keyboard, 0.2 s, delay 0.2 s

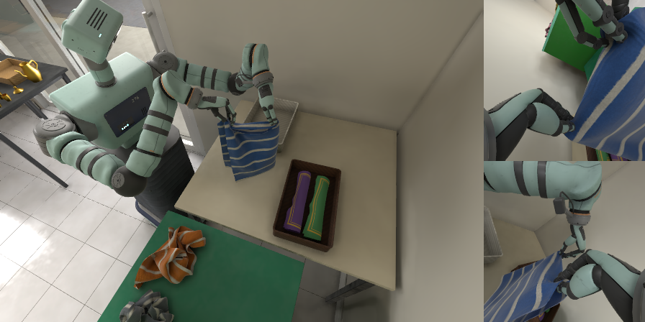R -75 496 545, 34 93 -14, 94 -34 4, 0, tips 8 34 104, 18 39 104, 1 46 105. L 66 507 549, 30 94 -17, -7 20 98, 0, tips 12 -32 105, 17 -43 106, 4 -43 106. Base. Camera 838, -5 79 61, 100 7 0

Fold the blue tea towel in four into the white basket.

R> d9 r18 s20 k3 q4 l2 L> d8 r17 s3 k3 q4 l2
